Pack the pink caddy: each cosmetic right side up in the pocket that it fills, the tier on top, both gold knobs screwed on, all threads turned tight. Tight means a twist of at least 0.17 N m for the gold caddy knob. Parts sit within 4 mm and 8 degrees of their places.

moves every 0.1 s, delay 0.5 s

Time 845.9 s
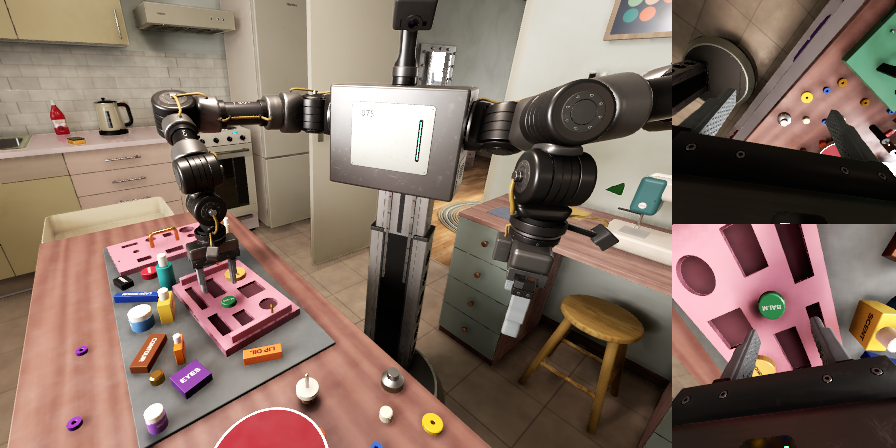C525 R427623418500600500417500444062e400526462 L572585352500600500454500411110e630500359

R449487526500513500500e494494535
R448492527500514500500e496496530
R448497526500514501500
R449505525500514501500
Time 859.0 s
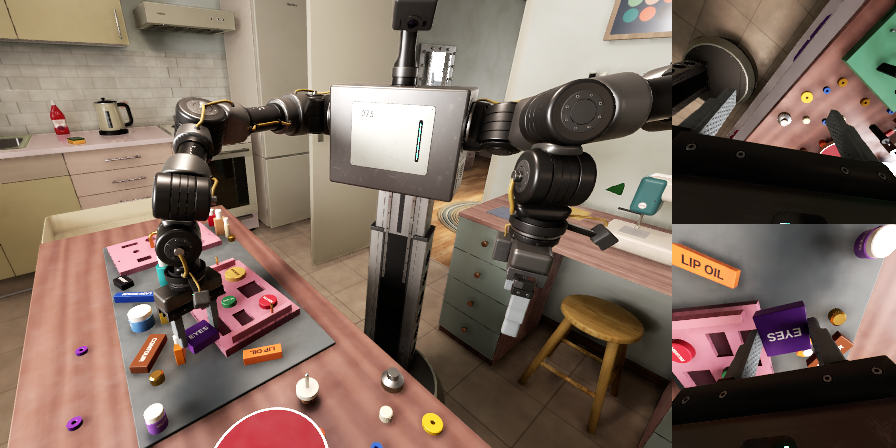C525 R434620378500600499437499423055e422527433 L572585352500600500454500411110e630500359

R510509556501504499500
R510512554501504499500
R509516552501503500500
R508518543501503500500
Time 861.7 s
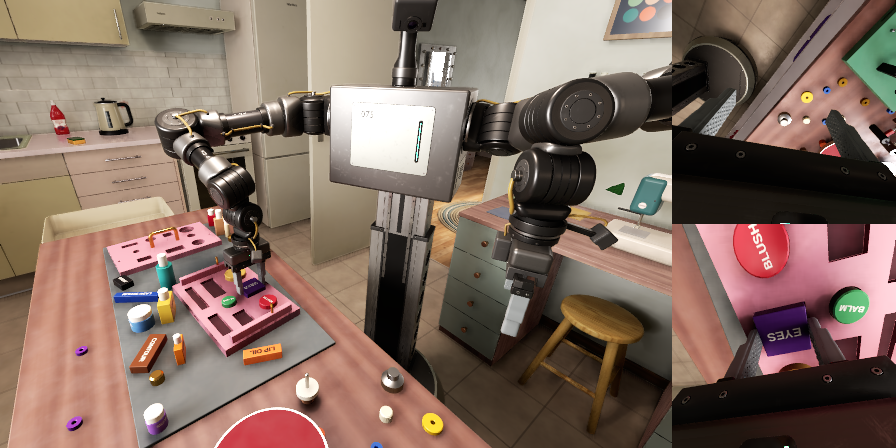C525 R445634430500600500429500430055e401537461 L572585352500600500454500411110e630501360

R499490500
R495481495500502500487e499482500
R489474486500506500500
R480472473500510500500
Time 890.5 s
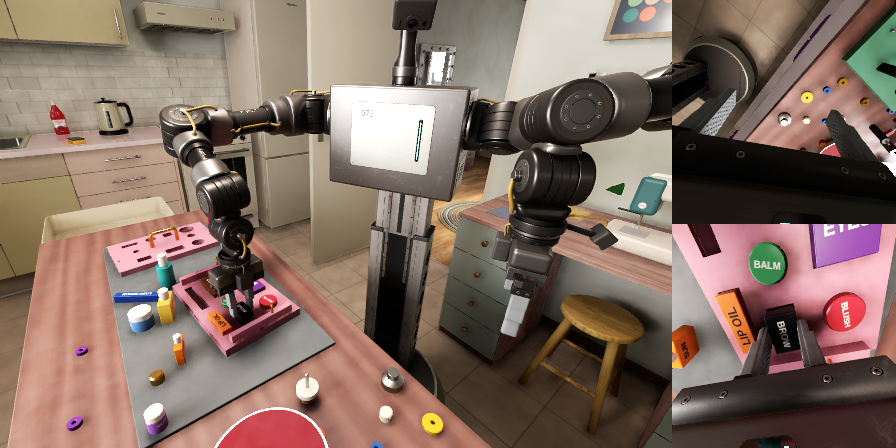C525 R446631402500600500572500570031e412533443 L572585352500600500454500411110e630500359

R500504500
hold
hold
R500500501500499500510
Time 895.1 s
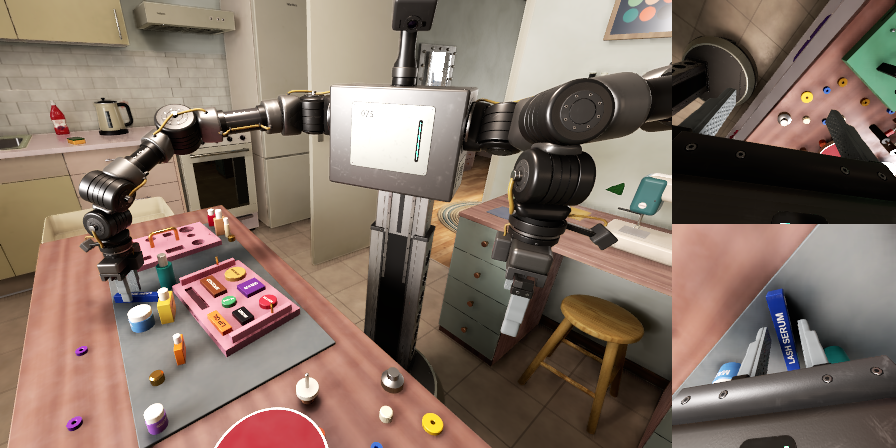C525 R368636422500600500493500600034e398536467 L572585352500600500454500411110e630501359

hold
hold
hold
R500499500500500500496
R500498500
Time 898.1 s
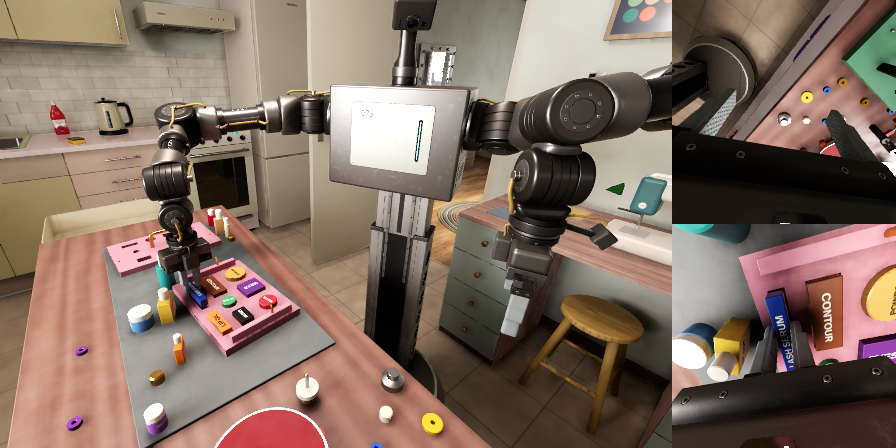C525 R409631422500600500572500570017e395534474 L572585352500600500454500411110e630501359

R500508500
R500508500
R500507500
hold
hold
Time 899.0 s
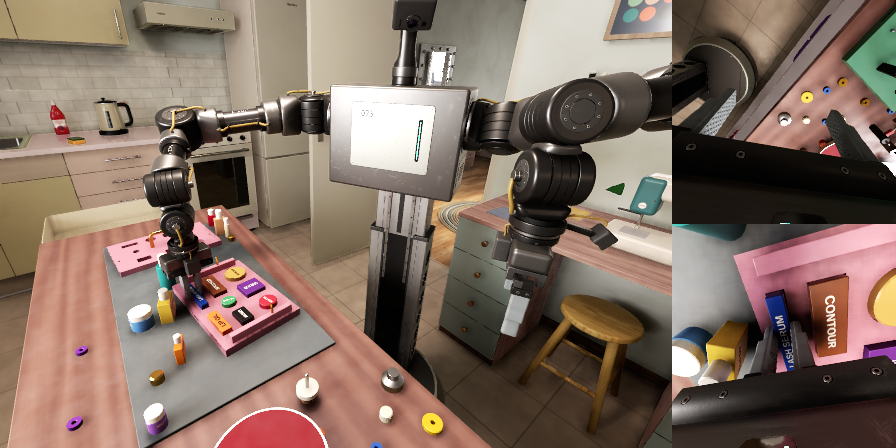C525 R409634421500600500572500570017e395537473 L572585352500600500454500411110e630501359

hold
R500497501
R500491501
R499483504
R498474512e494483515
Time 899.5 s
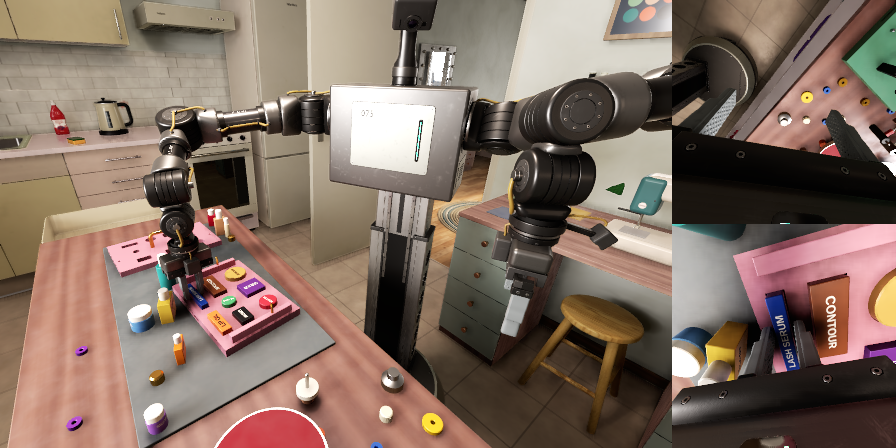C525 R409635421500600500572500570027e396537473 L572585352500600500454500411110e630501359

R497468522e491479524
R496464532e490476534
R496467535e492474535
R495473533e493478535
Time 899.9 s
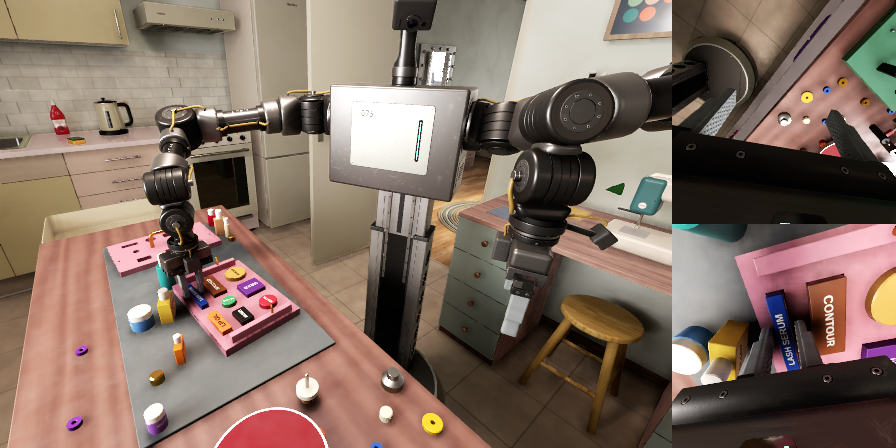C525 R409632422500600500572500570027e395536474 L572585352500600500454500411110e630501359

R497483526
R498492517
R499498509
hold
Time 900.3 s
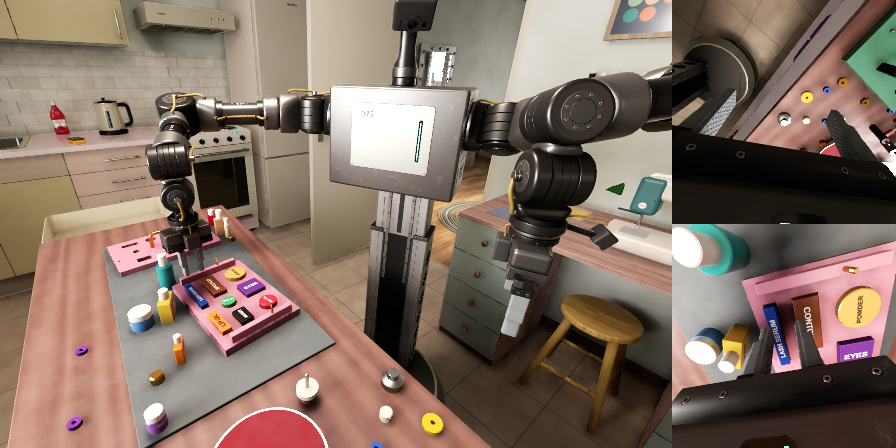C525 R408620431500600500572501570027e392529483 L572585352500600500454500411110e630501359

hold
R500500500
hold
B500500499
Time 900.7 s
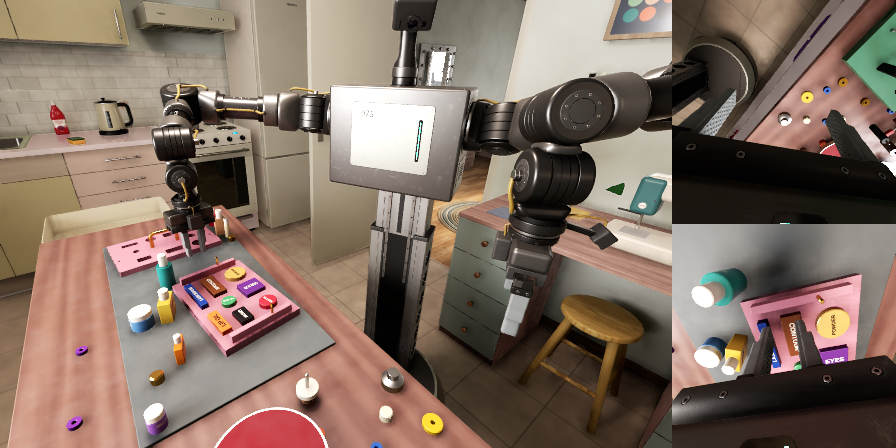C525 R407613440500600500571500570027e391523494 L572585352500600500454500411110e630501359

B500500491
B500500475
R499500501 B500500457
R498501502 L497499501 B500500442
R498501503 B500500433
B500500429
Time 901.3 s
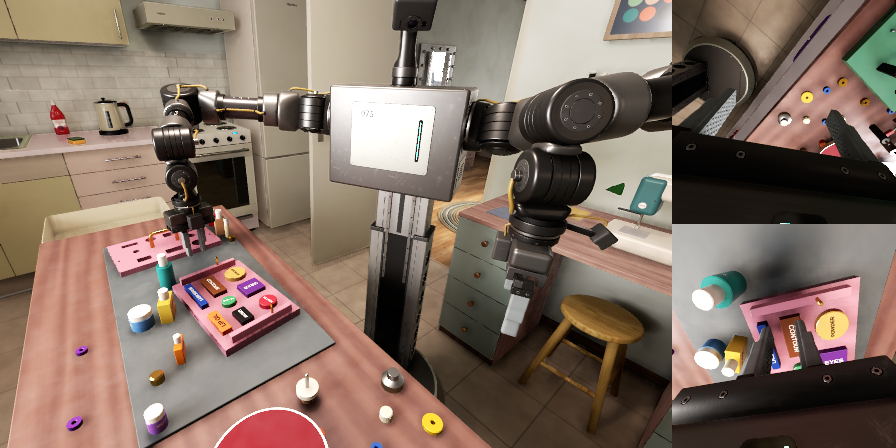C525 R406614441500600500572500570027e390523495 L572585352500600500454500411110e630501359

B500500431
B500500437
B500500449
B500500465
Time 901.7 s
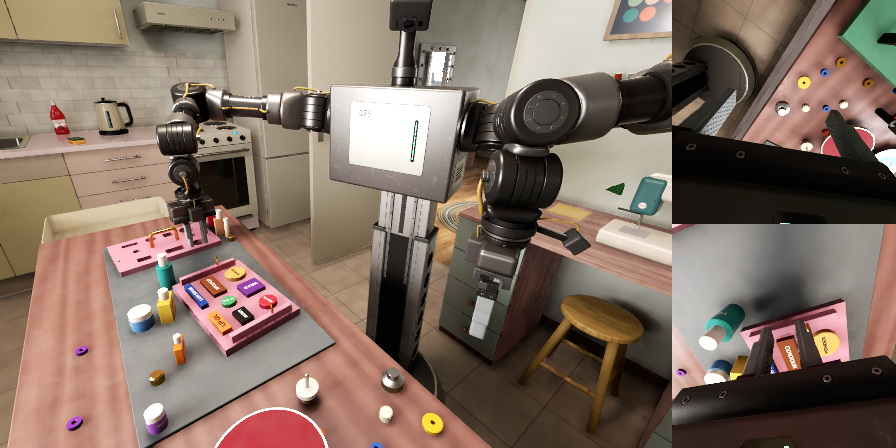C525 R401614460500600500580500560027e393523520 L554585350500600500443500418110e608501349

B500500483
R501499498 L502501499
R501499497
L502500499
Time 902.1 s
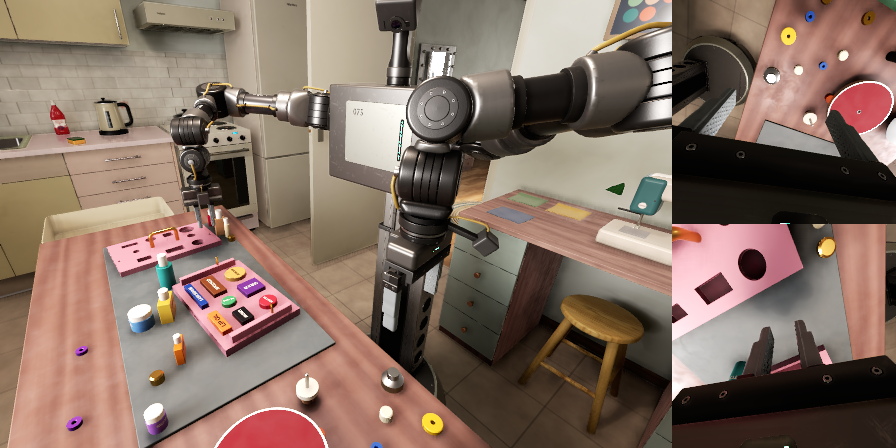C525 R398614490500600500590500544027e401523548 L527585353500600500428500430110e582501340

hold
hold
hold
hold
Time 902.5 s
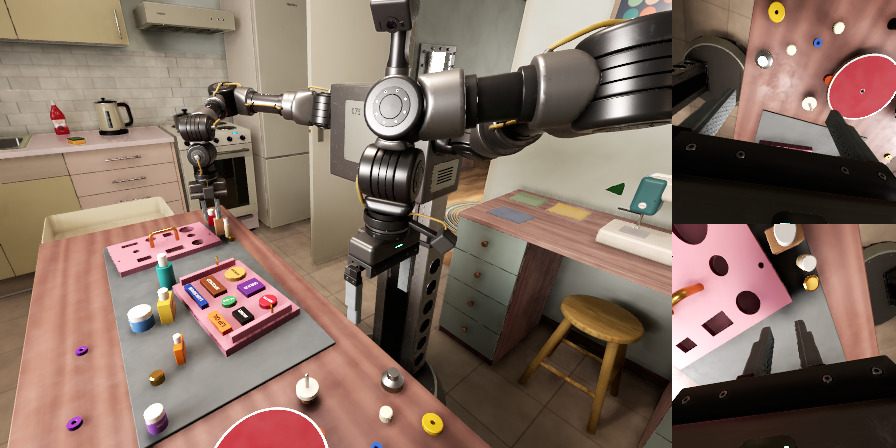C525 R398614497500600500592500539027e403523553 L520585354500600500425500434110e577501340

hold
R499494499500502500500 L498495501
R496489500500504500500e501491500 L492491504e492488504
R488486500500510500500e501486498 L479491511e477479509
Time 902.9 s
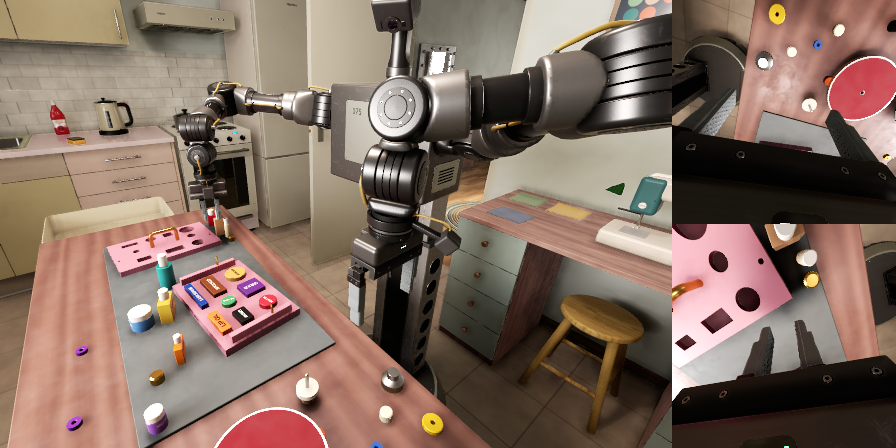C525 R398614496500600500592500540027e403523552 L521585354500600500425500433110e578501340

R481487499500515500500e500487497 L467496518500499500500e462475513
R476490498500519500500 L456502523e450484513
R476495498500519500500 L451508525500498500500e446496512
R476497498500519500500 L450515526e444506512
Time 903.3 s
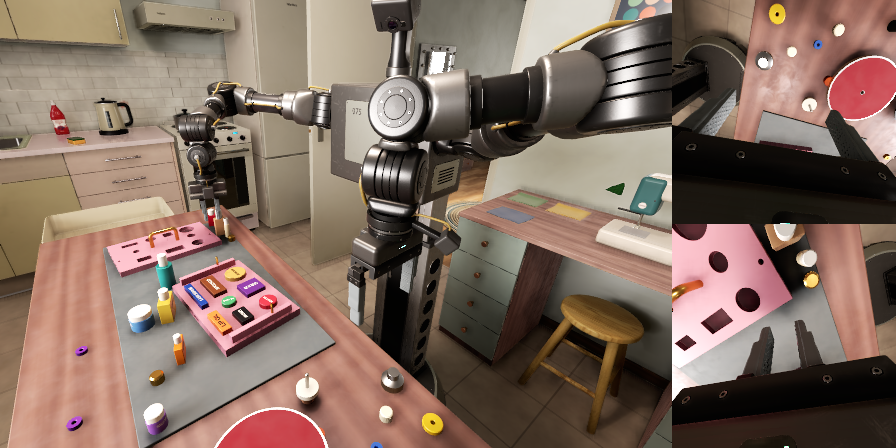C525 R398612495500600500592500538027e403522552 L520584354500600500425500433110e577499340

R477498498500519500500 L452518525e446510514
R477499498500519500500 L455521524500499501500e450513515
R478501498500520500500 L457523523500498501500
R477501498500520500500 L463524519
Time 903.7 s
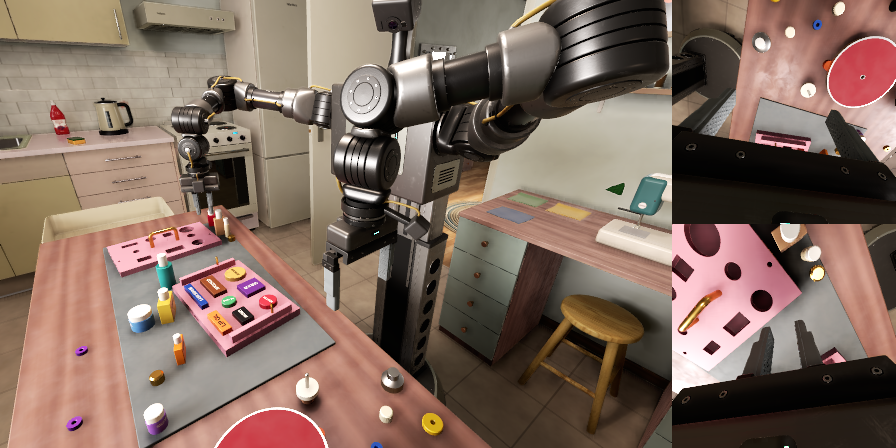C525 R392608495500600500598500522027e403518551 L509582360500600500426500433110e564492344

R477502498500520501500 L471523515e469523510
R477503497500519501500 L483520508
R478504497500519500500 L493515504
R478505497500519500500
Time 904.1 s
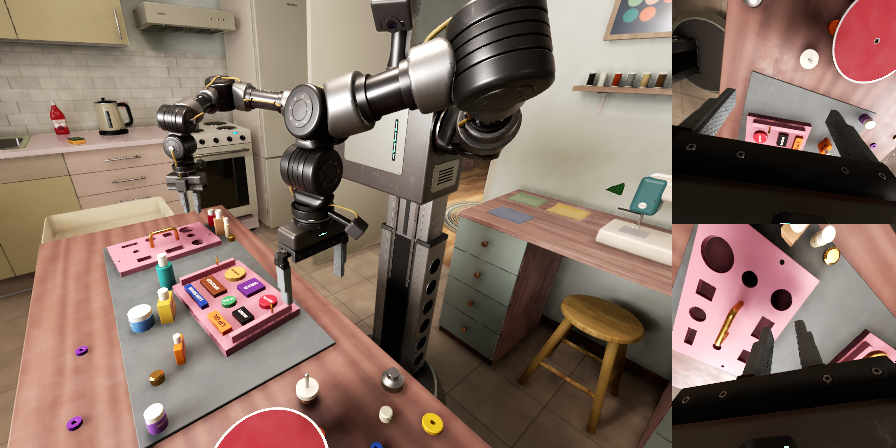C525 R381607495500600500600500492027e402518547 L488590372500600500427500431110e538497352

R477506498500520500500 L500502500
R477509499500520501500
R477511499500519501500 L500500500
R478515498500518500500
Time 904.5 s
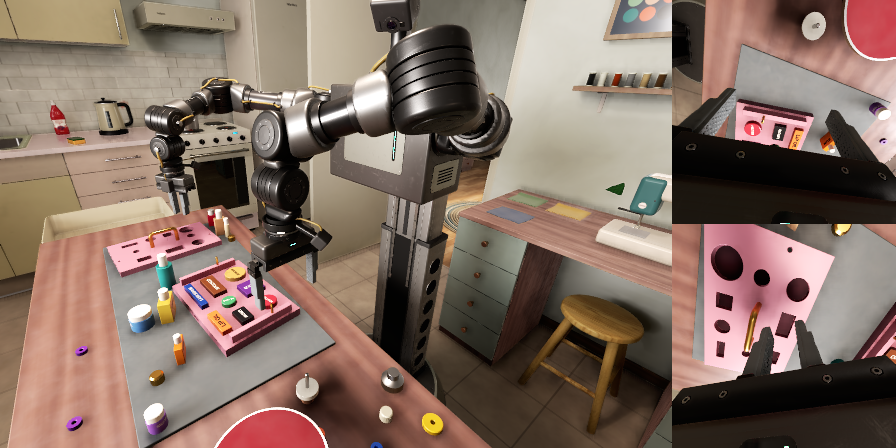C525 R373608494500600500595500468027e401520544 L478598377500600500428500430110e529504354

R480516497500516500500
R487516498501511501500
R494512499500506501500
R498507500
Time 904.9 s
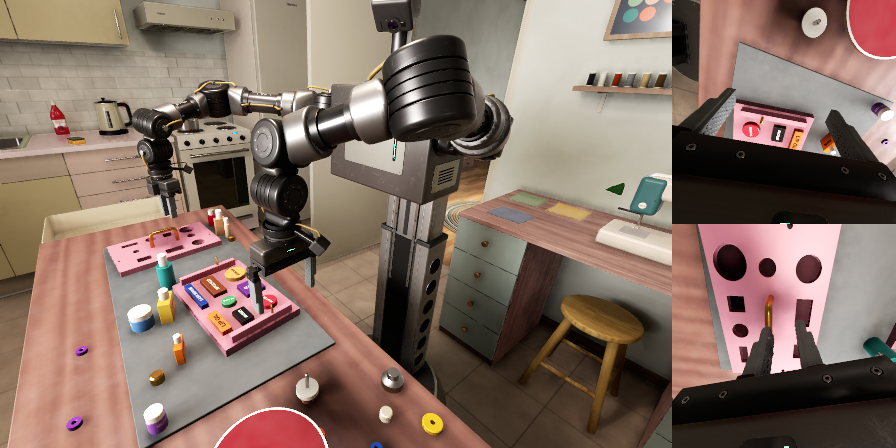C525 R364611493500600500583500444027e400522538 L477600377500600500428500431110e528505354

hold
hold
hold
hold
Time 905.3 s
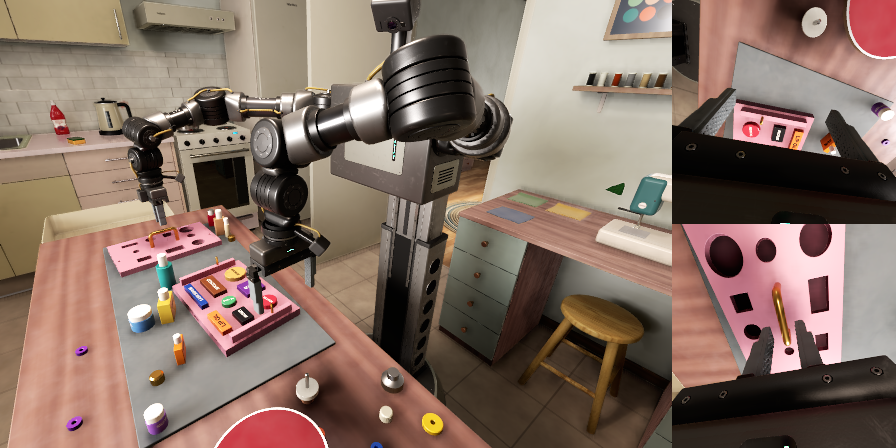C525 R356617492500600500568500427027e399527530 L477600377500600500428500431110e529505354

hold
R500501501
R501504501
R501510500
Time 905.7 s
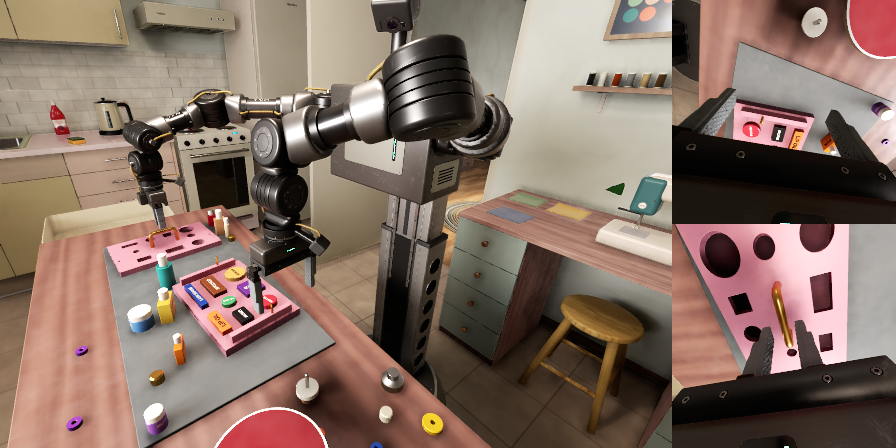C525 R356619493500600500567500426027e399529530 L478600377500600500428500431110e529505354

R501516499
R500517500
R500514500500499500500
R500507500
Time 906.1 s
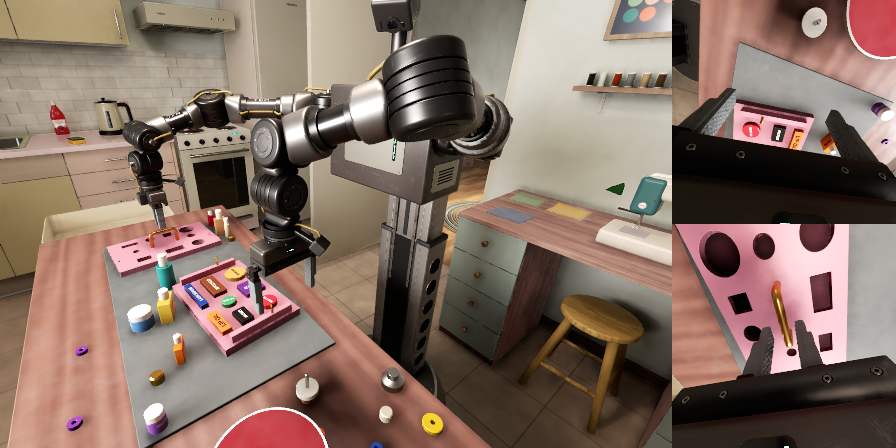C525 R356619493500600500567500426027e399529530 L478600377500600500428500431110e529505354

hold
hold
R500500500500500500473
R500500500
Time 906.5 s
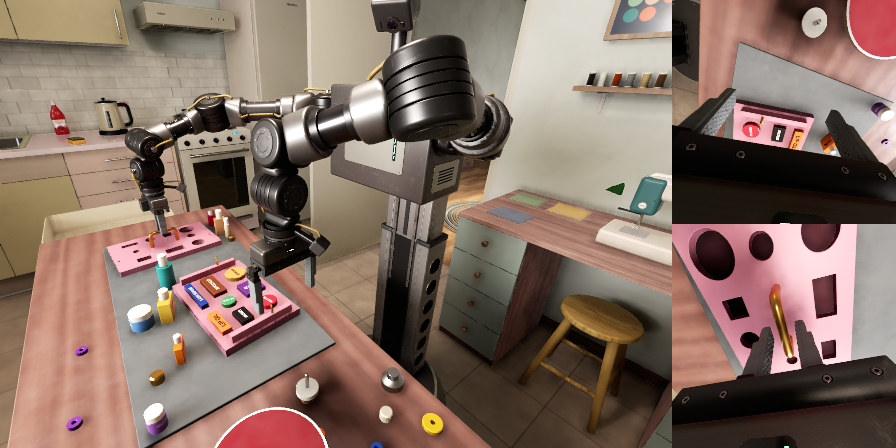C525 R356625492500600500567500426027e399532529 L477600377500600500428500431110e529505354

hold
hold
R500499500e499495498
R500494500e500493500
R501486500
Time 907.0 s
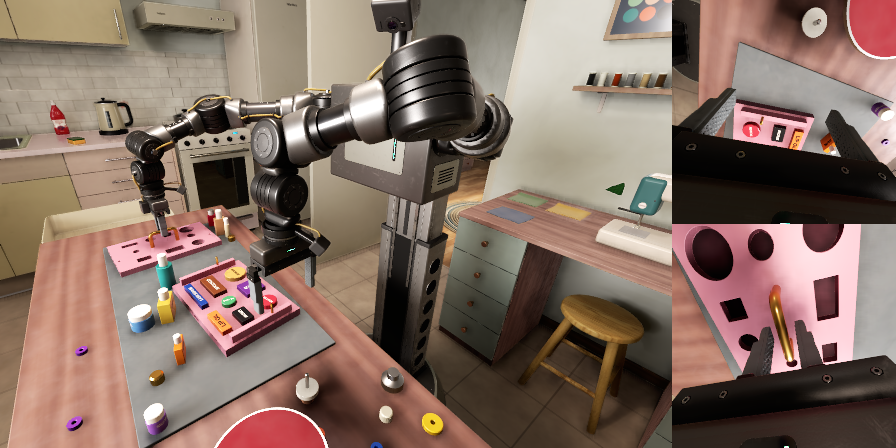C525 R356626492500600500567500426021e399533528 L478600377500600500428500431110e529505354

R502471499
R504458497500498500500
R510448491500494500500
R517447485500490500500e503462505
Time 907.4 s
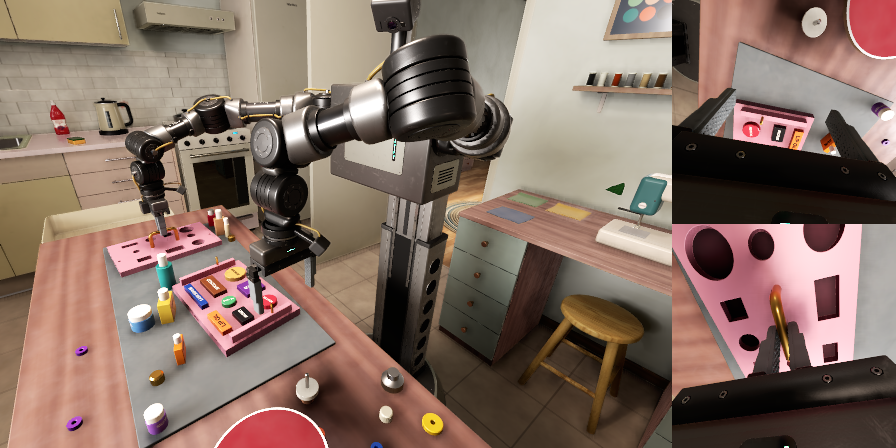C525 R356626492500600500567500426011e399533528 L477600377500600500428500431110e529505354

R525452477500487500500e504462501
R530460473500484500500e505464496
R534469470500481500500e505472493
R535475470500480500500e505476490
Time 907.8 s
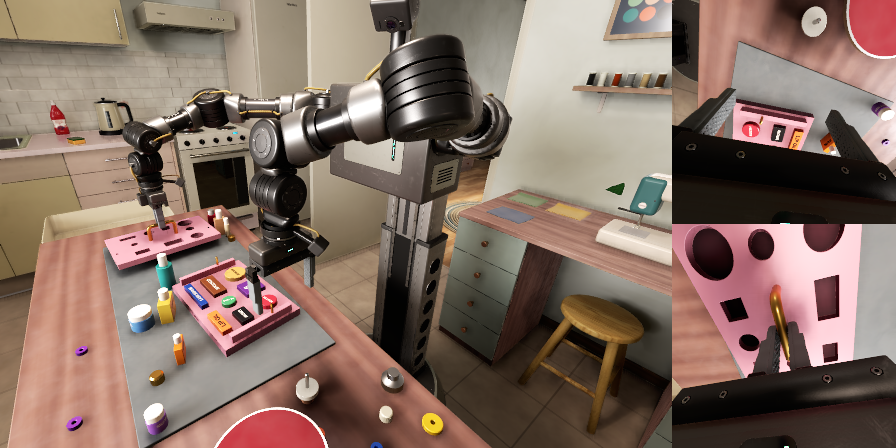C525 R356615492500600500569500428011e399524530 L477600377500600500428500431110e528505354

R536481470500480500500e505479487
R535483469500480500500e506478483
R535487470500480500500e505484481
R535490469500480500500e505488480
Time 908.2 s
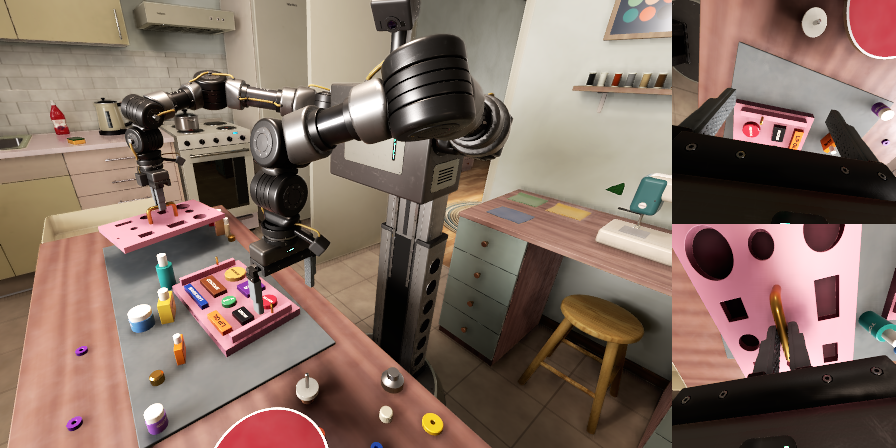C525 R366597483500600500582500442011e401510529 L477600377500600500428500431110e529505354

R535493469500481499500e505490479
R535494469500481499500
R535495470500481500500
R535497469499480500500
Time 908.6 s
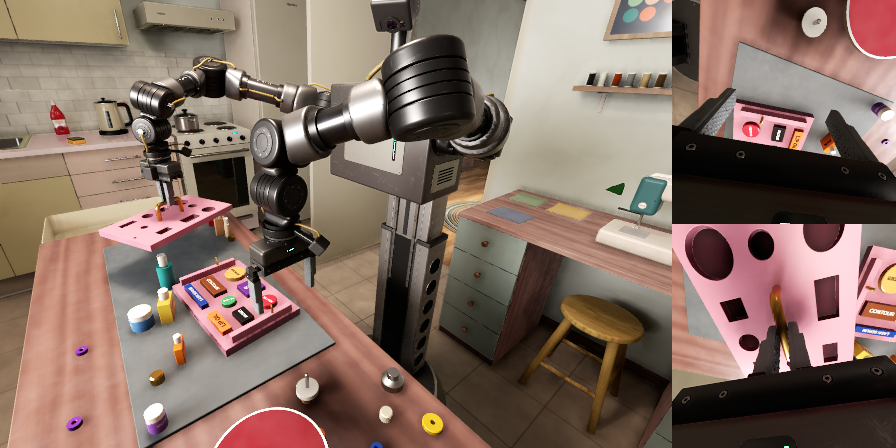C525 R378591472500600501593501464011e403504525 L477600377500600500428500431110e529505354

R535499470499480500500
R535500470500480500500
R535502470500480500500e510496468
R534503470500481500500e512497466
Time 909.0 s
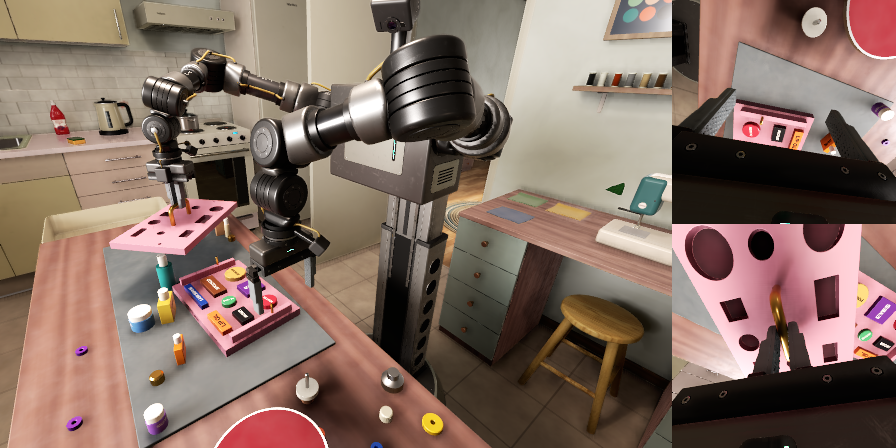C525 R394588458500600501600500494011e405499513 L477600377500600500428500431110e529505354

R535505470500481500500e512499467
R536507470500481500500e514502465
R535509469499480500500e515503465
R534512470500480500500
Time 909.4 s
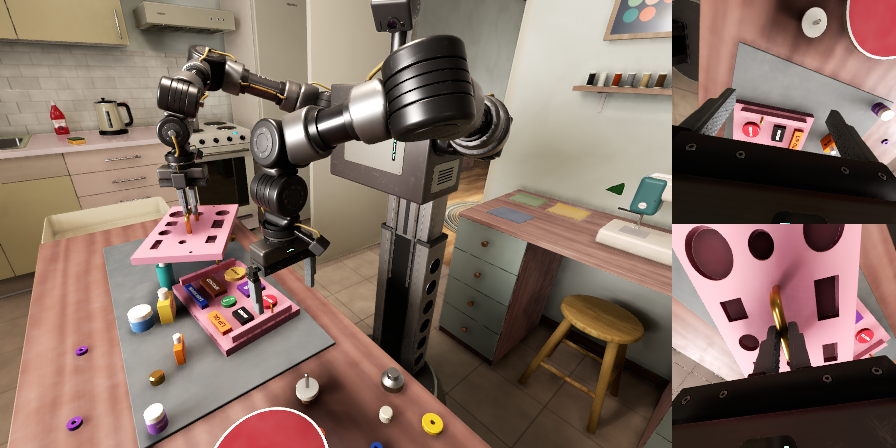C525 R407588446500600500598500522011e408498502 L477600377500600500428500431110e529505354

R532515472500482500500
R530520475500484499500
R521525483500489499500
R510527492500494500500
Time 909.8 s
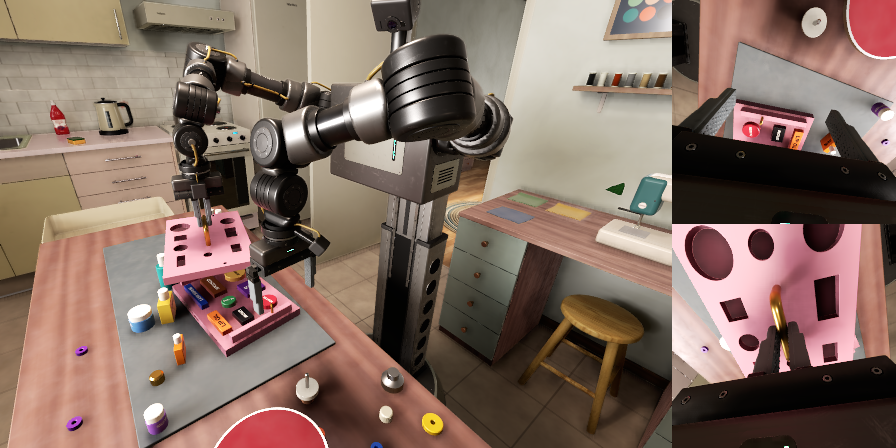C525 R421591434500600500588500547011e413499488 L477600377500600500428500431110e529505354

R502522498
R500514501
R500505501
hold
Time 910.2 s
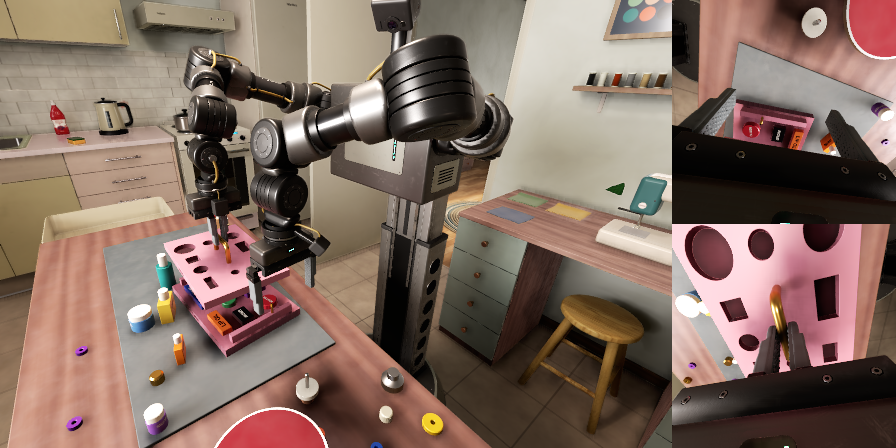C525 R433599422500600500574500568011e419504475 L478600377500600500428500431110e529505354

R501498500
hold
hold
R500499500
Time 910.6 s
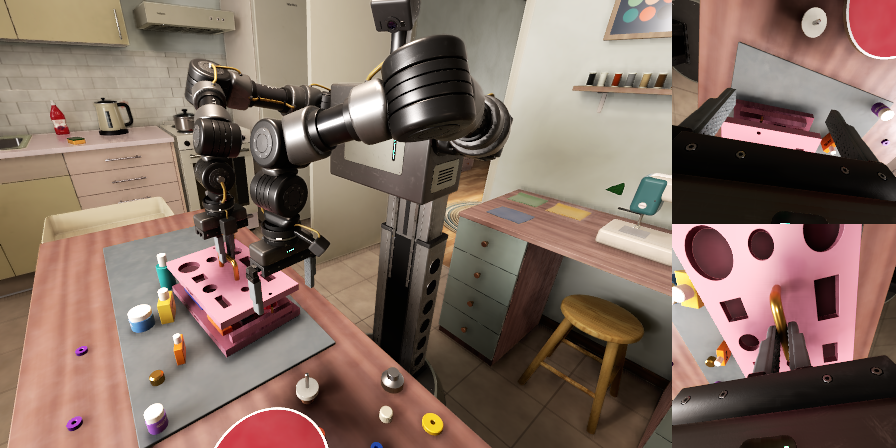C525 R434607421500600500572500570011e419509473 L477600377500600500428500431110e529505354

R501500500
R501503500
R501505500
R500505500
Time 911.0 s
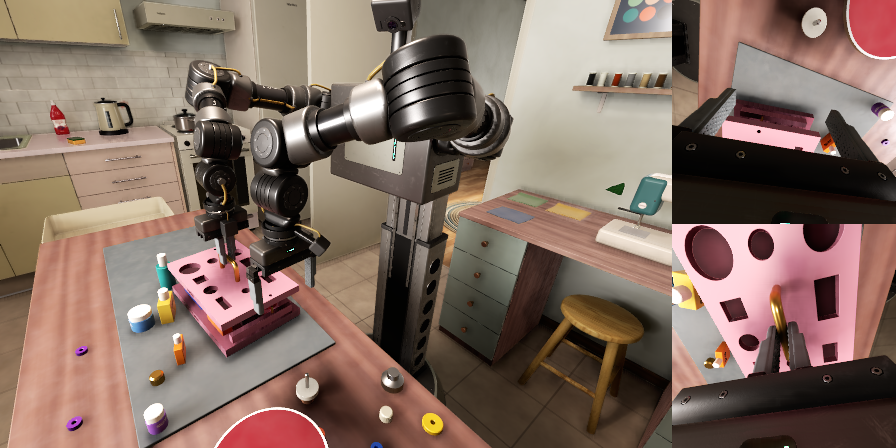C525 R435608421500600500572500570011e419510473 L477600377500600500428500431110e529505354

R500503500
R501501501
hold
hold
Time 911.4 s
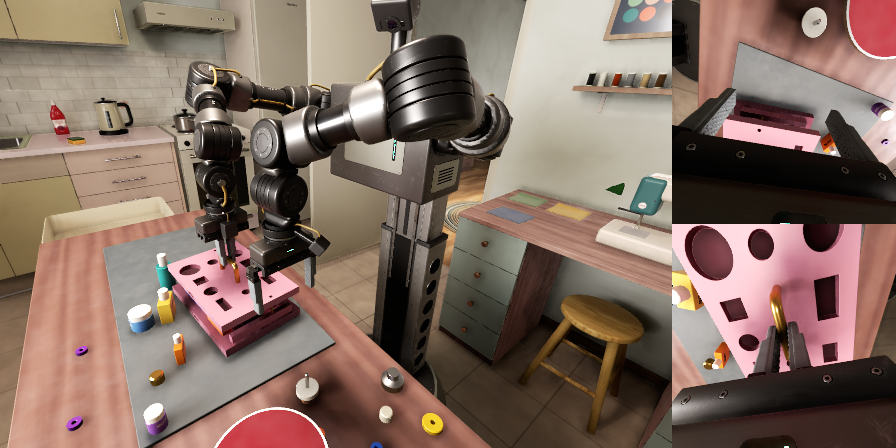C525 R435609421500600500572500570011e419510473 L477600377500600500428500431110e529505354

hold
R500498500
hold
hold
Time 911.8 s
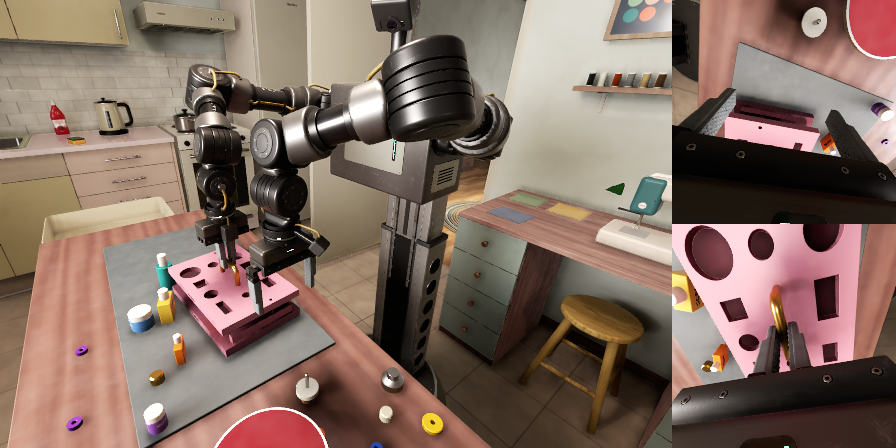C525 R435611421500600500572500570011e419512472 L477600377500600500428500431110e529505354

R500499500
R500500500
R500501501
R500502501
R500502501
R500502500
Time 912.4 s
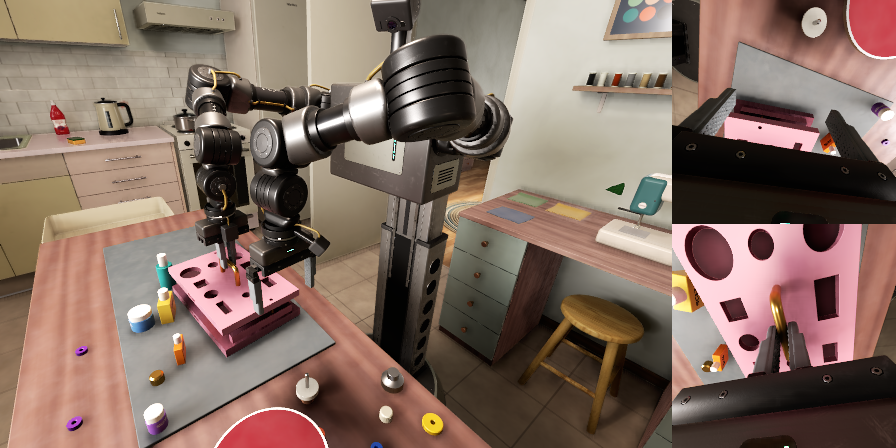C525 R435611421500600500572500570011e419512472 L477600377500600500428500431110e529505354

hold
hold
hold
hold
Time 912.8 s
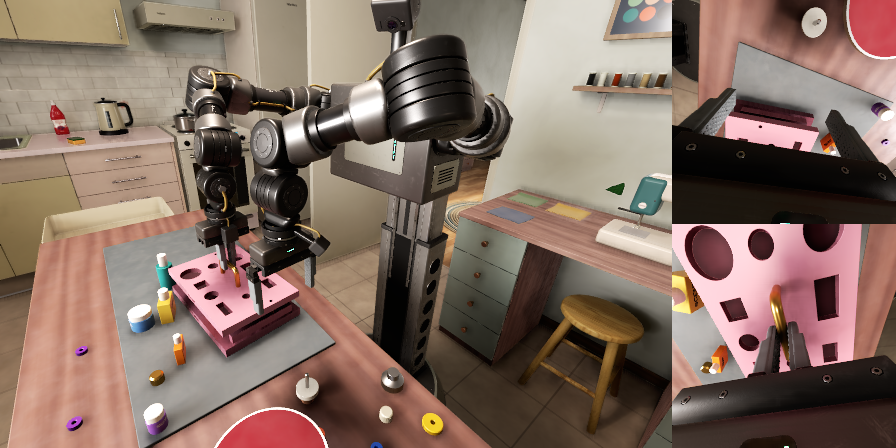C525 R435612421500600500572500570011e419513472 L477600377500600500428500431110e529505354

hold
R501497501
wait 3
R501502500
R501505500
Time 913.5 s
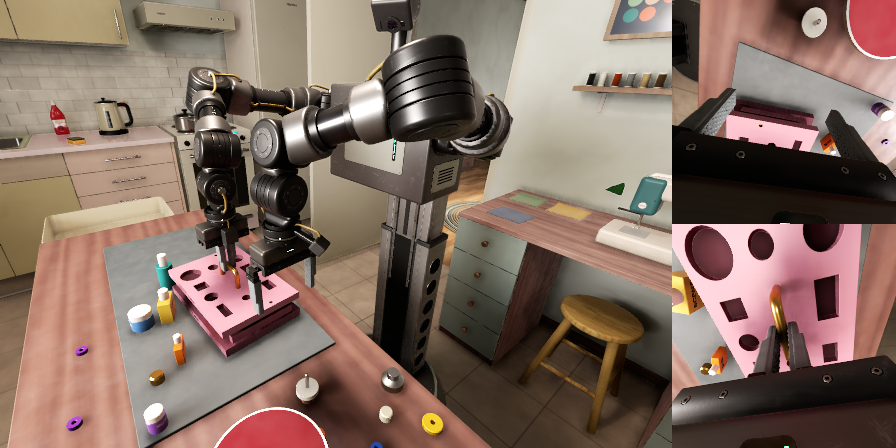C525 R435613421500600500572500570011e419513472 L477600377500600500428500431110e529505354

R501507500
R500507500
R500504501
hold
hold
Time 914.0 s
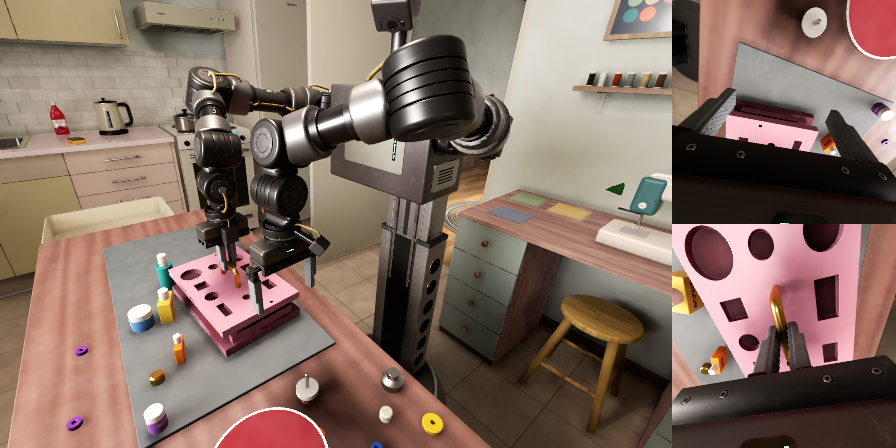C525 R435613421500600500572500570011e419513472 L477600377500600500428500431110e529505354

hold
R501500500500499500510 L503494498
R501499500 L507489495
R500494500 L518484486500501500500
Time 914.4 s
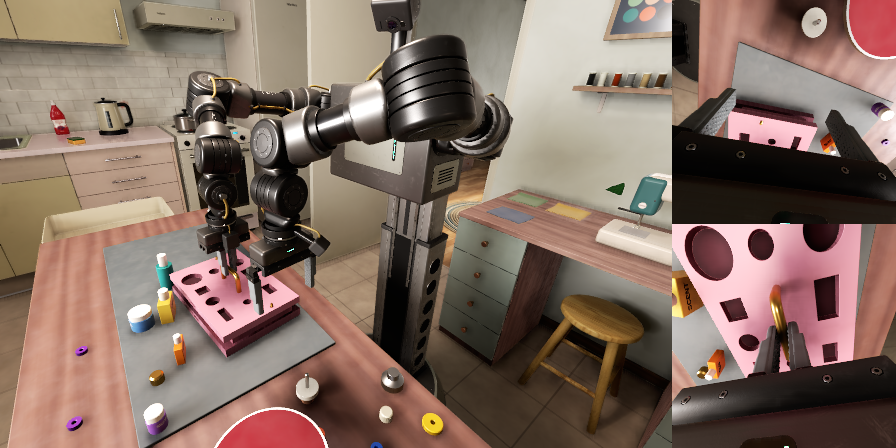C525 R435616421500600500572500570011e418516472 L477600377500600500428500431110e529505354

R500487501500500500523 L529483477
R499481504500497500500 L539485469500502500500
R498478510500491500500 L543490466500502500500
R493482522500479500500 L540497468500502500500e543496484
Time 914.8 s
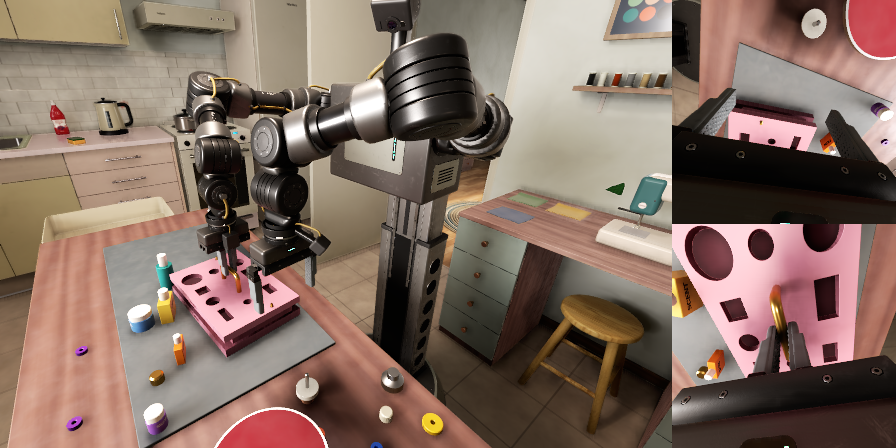C525 R435616421500600500571500570018e418516472 L478598376500600500428500431110e530504354

R489489535500469500500 L533502474
R485497546500460500500 L520506484500501499500
R482502553500454500500e481488543 L511507492
R482505554500451500500e482490545 L503505498
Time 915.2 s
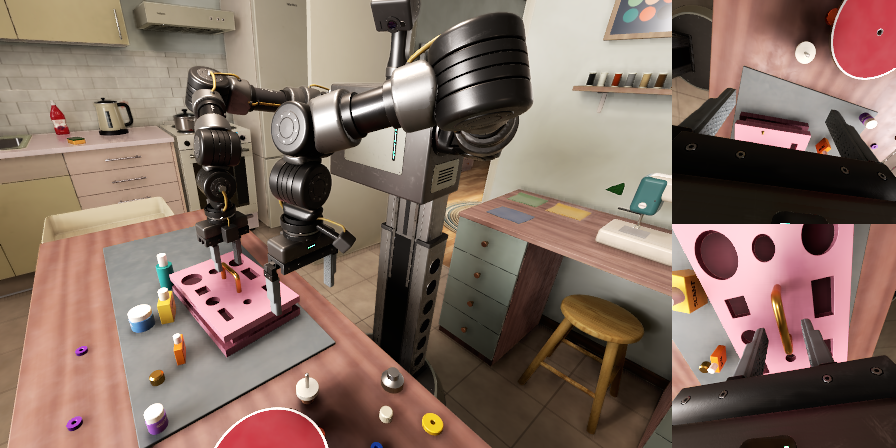C525 R434610423500600500567500574041e417511474 L492593365499600500426500432110e546500346

R482506554500451500500e481499549
R484508553501451500500e480510551 L500500500
R483510554501451500500e481518555
R483512553501452500500e484522556
